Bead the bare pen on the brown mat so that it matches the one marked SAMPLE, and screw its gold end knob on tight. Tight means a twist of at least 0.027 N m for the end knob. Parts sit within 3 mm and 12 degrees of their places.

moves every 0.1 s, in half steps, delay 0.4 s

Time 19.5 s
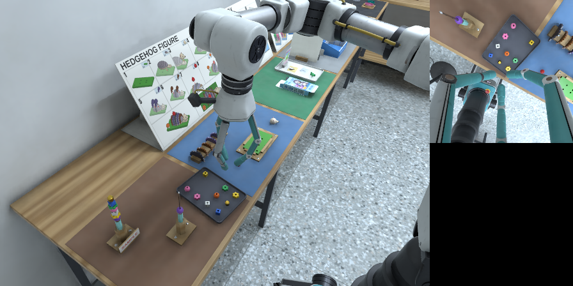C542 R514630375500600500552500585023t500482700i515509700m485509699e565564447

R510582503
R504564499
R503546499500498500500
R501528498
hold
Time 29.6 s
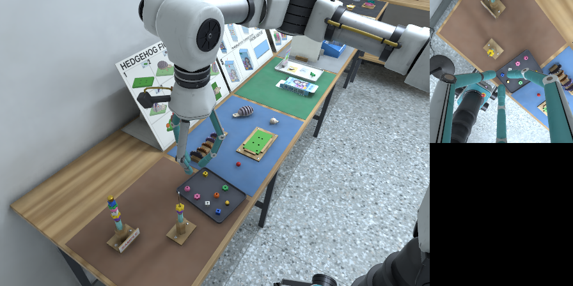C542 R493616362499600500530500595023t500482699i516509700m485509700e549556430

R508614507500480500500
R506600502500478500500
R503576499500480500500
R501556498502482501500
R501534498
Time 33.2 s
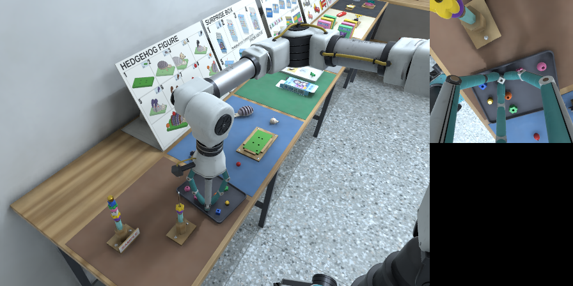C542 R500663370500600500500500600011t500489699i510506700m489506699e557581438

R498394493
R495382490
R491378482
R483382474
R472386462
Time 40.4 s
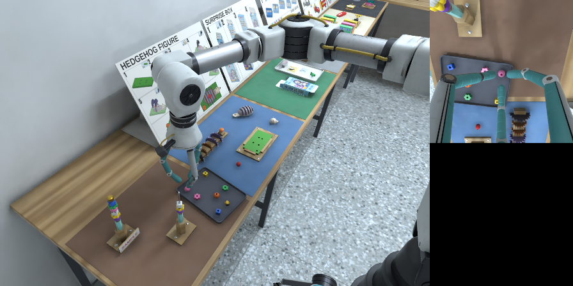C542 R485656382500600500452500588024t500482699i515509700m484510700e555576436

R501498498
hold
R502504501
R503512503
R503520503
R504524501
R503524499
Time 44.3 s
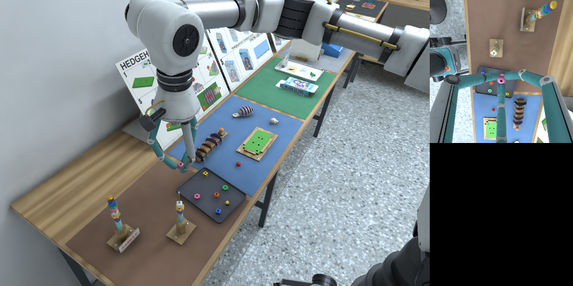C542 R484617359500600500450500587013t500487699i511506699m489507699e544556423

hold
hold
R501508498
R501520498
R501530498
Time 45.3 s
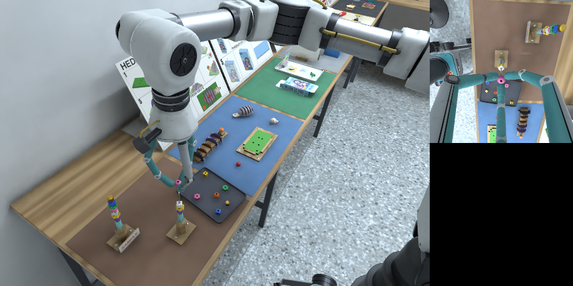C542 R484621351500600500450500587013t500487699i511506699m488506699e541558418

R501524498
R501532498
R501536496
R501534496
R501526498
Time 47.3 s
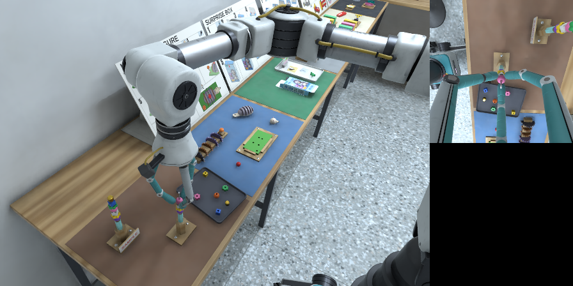C542 R484635351500600500450500587016t500486699i512507700m487507700e541565419

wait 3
R501494498
R501488498
R501474498500502500500
R501458496500508500500
R504438501500516500500
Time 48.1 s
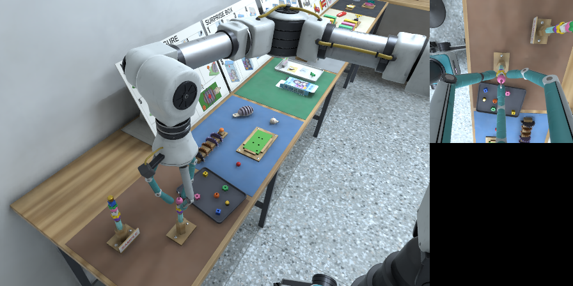C542 R484634351500600500450500587023t500482699i515509700m485509700e541565419

R510422507500522500500
R526418525500526500500
R545430550502530501500
R563454572500530500500
R573480586500530500500
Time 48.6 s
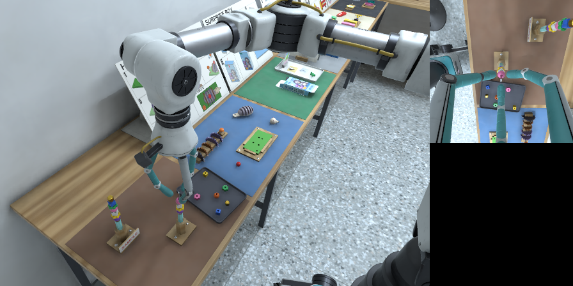C542 R484627351500600500455500589023t500482699i515509700m485509700e541562419

R577508589500530500500
R573532586501530498500
R568554578501530498500
R558572569501530498500
R550590556501532498500
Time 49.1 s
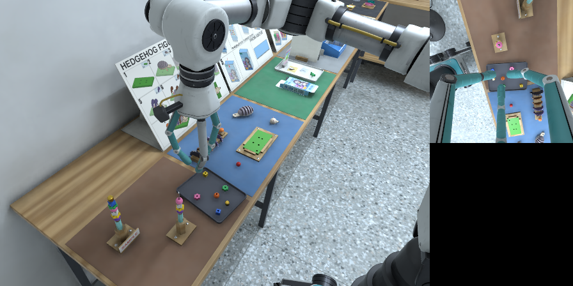C542 R495616364499600500475500597023t500482699i515509700m485509700e549556431

R539602542501530498500e551546539
R528608530500530500500
R519610521500530500500
R513602511500530500500
R507590504500530500500
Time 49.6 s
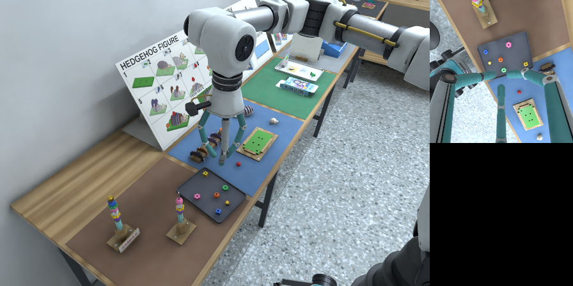C542 R508630380499600500498500600023t500482699i515509700m485509700e565563446

R504570501500528500500
R503550499502524501500
R501530498502516501500
hold
R501502498500504500500
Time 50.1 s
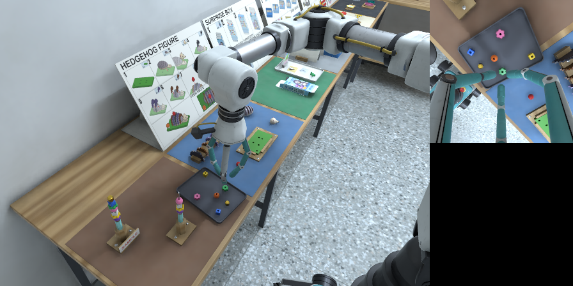C542 R511652384500600500520500598023t500482699i515509700m485509700e571574450

hold
hold
R501498496
R501502498500508500500
R504510501500520500500
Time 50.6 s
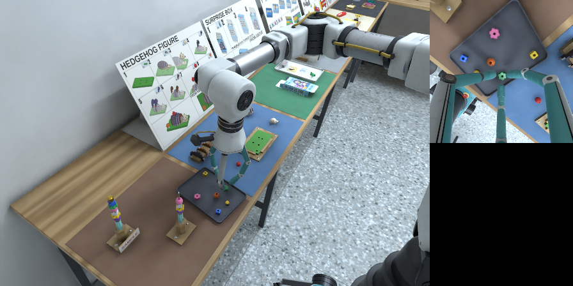C542 R512658384500600500530500595023t500482699i515509700m485509700e571578450

R506518502500526500500
R504524501500520500500
R503524499
R501520498
R501512496
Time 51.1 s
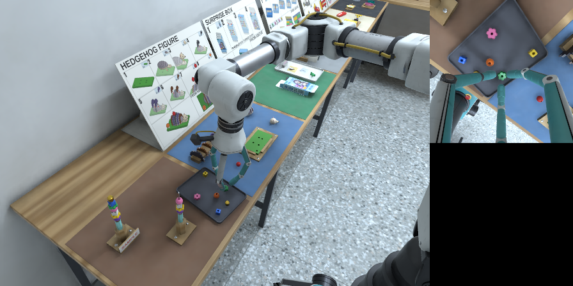C542 R512659385500600500536500593023t500482699i515509700m485509700e571578450

R501506496
hold
hold
Rt500505500i496497500m505497500
hold
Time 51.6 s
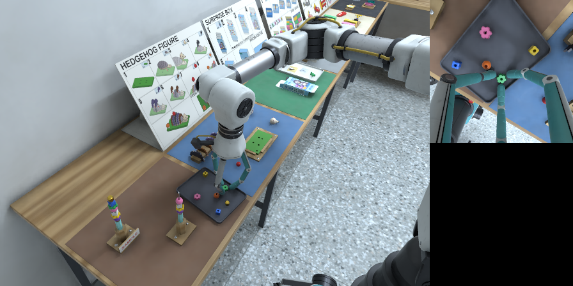C542 R512664385500600500542500591023t500482699i515509700m485509700e572581450

Rt500505500i496497500
Rt500505500i496498500m504498500
Rt500501500i499500500m501500500
Rt500502499i496498499m504498499
Ri496498498
hold
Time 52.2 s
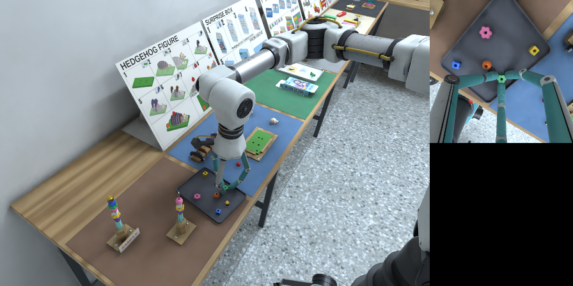C542 R512664385500600500542500591014t500487700i512507700m489507700e572581450

hold
R501496498i497498499
R501488498
R501472498
R501454498
R501432496
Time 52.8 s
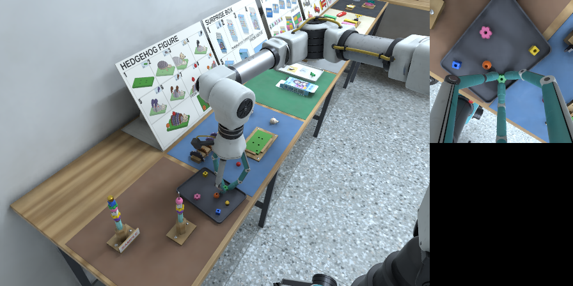C542 R512664385500600500542500591013t500488699i511507699m489507699e572581450

R499416496
R495396490
R490384484
R481376473e471438485
R472380462
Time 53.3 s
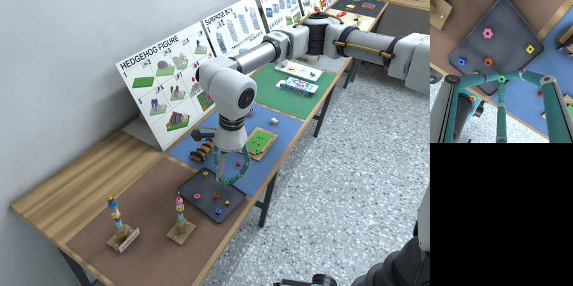C542 R512656385500600500542500591013t500488699i512506699m489506700e572578450

R459390445i497499499m503497498
R448406431
R436426417
R428444408
R429464406
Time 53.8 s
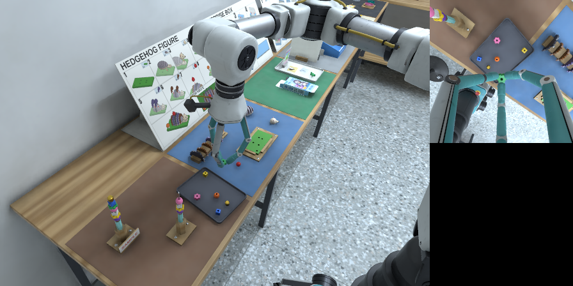C542 R508631380500600500542500591013t500488699i512506699m489506700e567566448

R432480411
R441492422
R451500436
R463502452
R475504467
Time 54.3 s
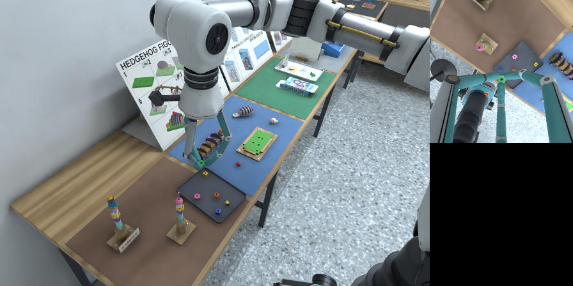C542 R493618361501600500542500591013t500487699i512506699m489506699e548558429

R486502479
hold
hold
hold
R501508498
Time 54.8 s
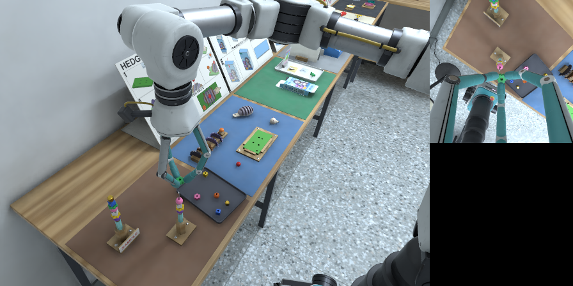C542 R485618351501600500542500591013t500487699i512506699m489506699e541557419

R501516498
R501526498
R501528496
R501526496
R501522496
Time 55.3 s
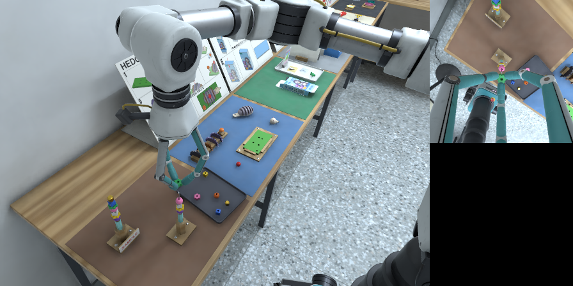C542 R484619351500600500542500591013t500487699i512506699m489506699e541557418

R501520498
R501520498
R501524498
R501528498
R503526497
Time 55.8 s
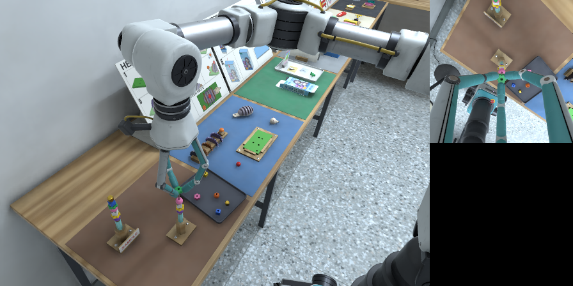C542 R484625350500600500542500591013t500487699i512506699m489506699e541560418

R501518498t500503499i497498499m503499499
hold
hold
R501498496
hold
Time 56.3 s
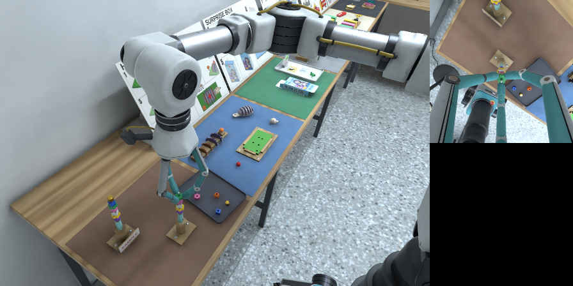C542 R484630351500600500542500591013t500487699i512506699m489506699e541563419

hold
Rt500501500i498499500m501499500
Rt500499500i500500501m500500501
Ri501500500m499500500
Rt500498500i501501500m499501500
Rt500498500i502501499m498501499
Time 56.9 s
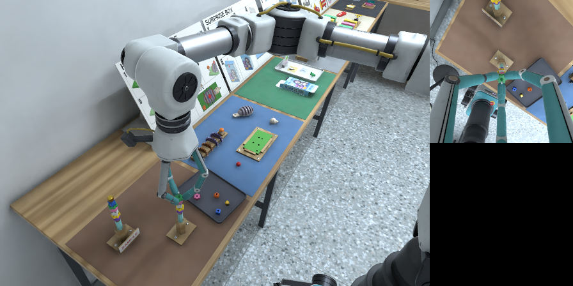C542 R484631351500600500542500591013t500488699i512506699m489507699e541564419

Rt500497500i503502500m497502500
Rt500497500
Rm498501500
hold
hold
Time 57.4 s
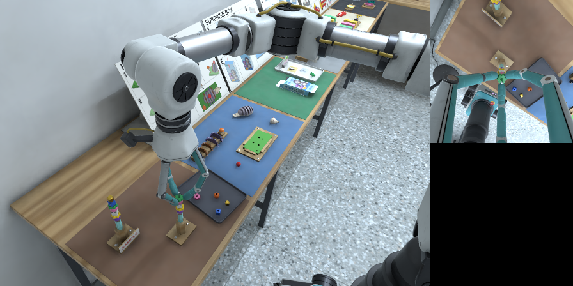C542 R484631350500600500542500591018t500485699i514507699m487508699e541564419

R501494498
R501488498
R501472498500498500500
R503456499500492500500
R511438504502486501500
R528426511502482501500
R552436527500478500500
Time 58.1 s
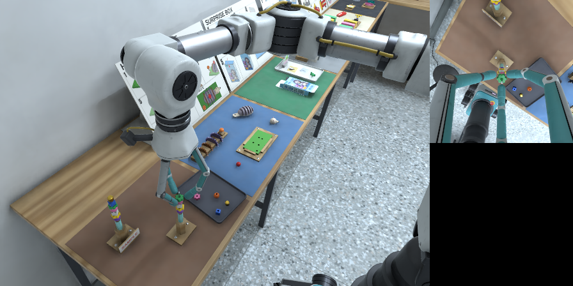C542 R484629351500600500542500591023t500482699i516509700m485509699e541563419

R579466542500476500500
R589514551500476500500
R584558547500476500500
R566592538501476498500
R548614526501474498500
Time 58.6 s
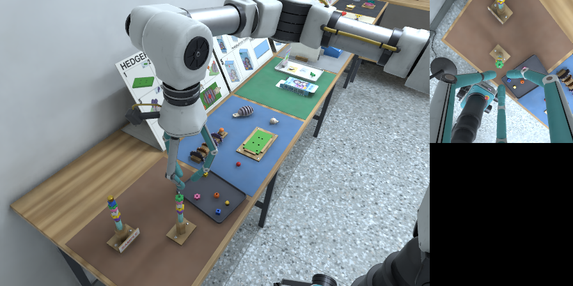C542 R489617354499600500531500595023t500482699i516509700m485509699e543557422

R533620515501476498500
R520620509501476498500
R513610504501476498500
R506596502502474501500
R504576499502478501500
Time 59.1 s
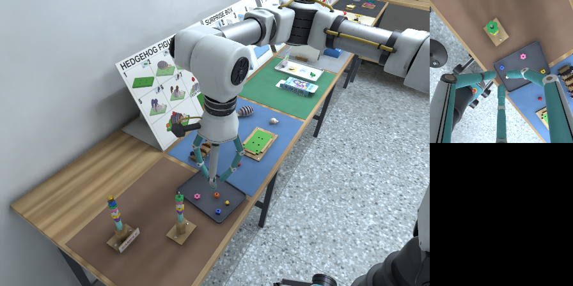C542 R505636363499600500511500599023t500482699i516509700m485509699e554568437

R503556499499482502500
R501534496499488502500
R501516498500492500500
hold
R501498498
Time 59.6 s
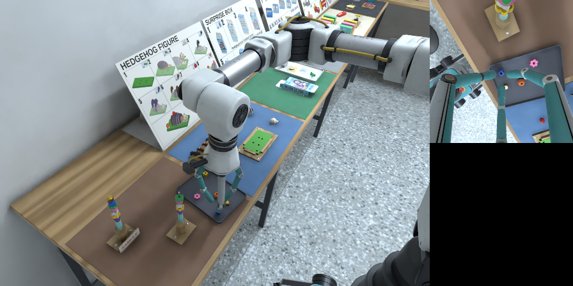C542 R506655364500600501495499600023t500482699i516509700m485509699e556577437

hold
hold
R503506499500506500500e503498505
R504514499500510500500
R504522499
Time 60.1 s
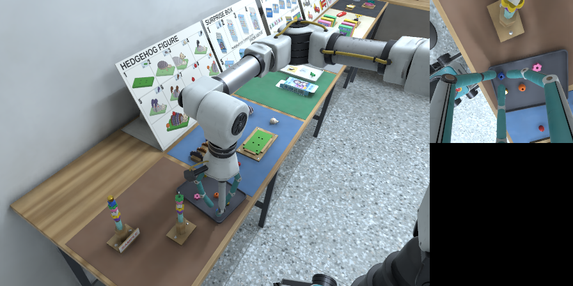C542 R506658364500600500491500600023t500482699i516509700m485509699e556579437

R503522499
R503522499
R501516498
R501510498
hold
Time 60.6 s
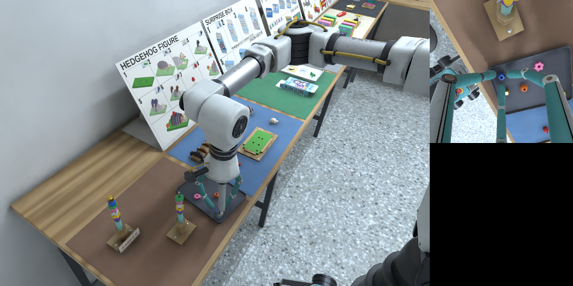C542 R507661364500600500495500600023t500482699i516509700m485509699e556579437

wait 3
Rt500503500i497499500m502499500
Rt500505500i495498500m504498500
Rt500505500
Rt500505500i496497500m504497500
Rt500505500i496497500m504497500
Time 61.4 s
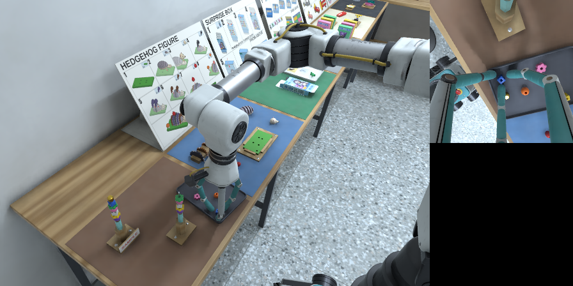C542 R507664364500600500495500600022t500483699i515509700m485509699e556581437

Rt500501500i496497500m500499500
Rt500503498i496498498m504497498
hold
Rt500503499i498499499
R501494498m503498499
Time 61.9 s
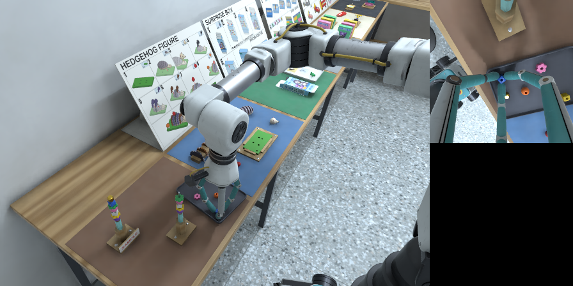C542 R507663364500600500495500600011t500489700i510506700m489507700e556581437

R501486498
R501472498
R501456496
R501436496
R499418497
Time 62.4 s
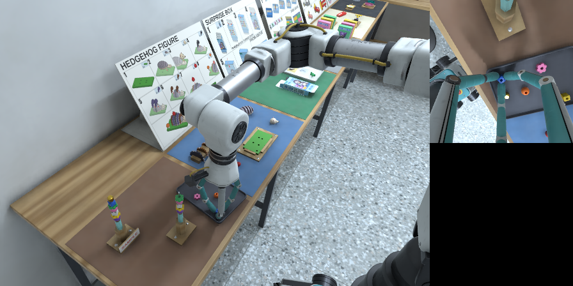C542 R507663364500600500495500600011t500489699i510506700m489507699e556581437

R497400497
R494386494
R487378488
R478378483
R464384476
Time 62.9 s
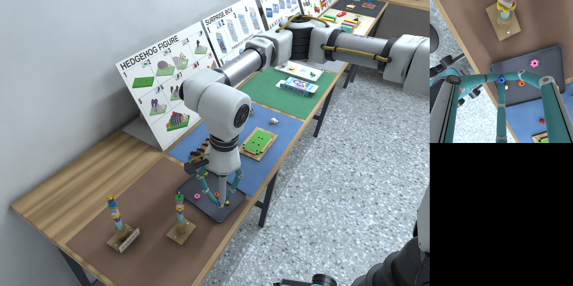C542 R507652364499600500495500600011t500489699i510506700m489507699e556576438

R450394467
R436416459i497498499
R427440454
R430466455
R437486461
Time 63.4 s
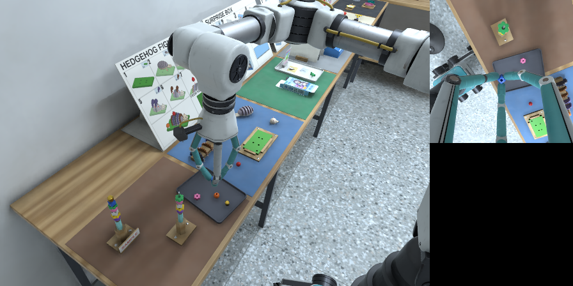C542 R502627362500600500495500600011t500489699i510506700m489507699e553564435

R453498470
R465504478
R481504488
R492502491
R499500496499500502500
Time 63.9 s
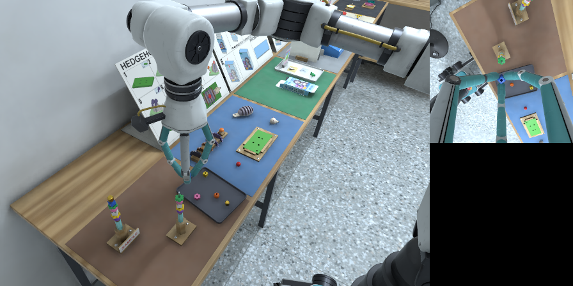C542 R487617353500600500495500600011t500489699i510506699m489507699e543557422

hold
hold
R501508496
R502520494
R502530494
